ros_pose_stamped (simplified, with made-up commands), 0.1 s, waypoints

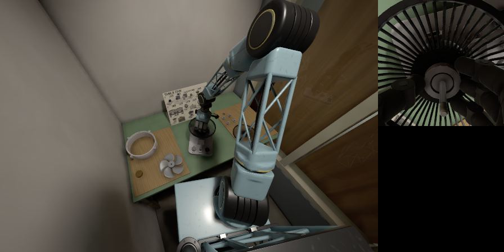R 597 -9 934, 0 2 -100, -86 51 1, 45, tips 0 -33 175, 30 26 176, 0 35 178, -30 25 176. Base. Camera 15 191 1700, 61 -10 -78, -16 -99 0
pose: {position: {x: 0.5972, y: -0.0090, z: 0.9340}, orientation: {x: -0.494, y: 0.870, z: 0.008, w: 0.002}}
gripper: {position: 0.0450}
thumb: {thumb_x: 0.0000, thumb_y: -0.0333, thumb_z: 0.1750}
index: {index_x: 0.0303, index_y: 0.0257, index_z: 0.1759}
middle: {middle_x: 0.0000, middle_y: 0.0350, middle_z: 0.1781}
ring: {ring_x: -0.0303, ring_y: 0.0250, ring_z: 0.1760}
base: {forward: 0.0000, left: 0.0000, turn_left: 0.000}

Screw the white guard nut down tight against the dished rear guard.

pose: {position: {x: 0.5951, y: -0.0085, z: 0.9343}, orientation: {x: -0.251, y: 0.968, z: 0.004, w: 0.002}}
gripper: {position: 0.0300}
thumb: {thumb_x: 0.0000, thumb_y: -0.0156, thumb_z: 0.1696}
index: {index_x: 0.0303, index_y: 0.0227, index_z: 0.1751}
middle: {middle_x: 0.0000, middle_y: 0.0193, middle_z: 0.1752}
ring: {ring_x: -0.0303, ring_y: 0.0216, ring_z: 0.1752}
base: {forward: 0.0004, left: 0.0000, turn_left: 0.000}
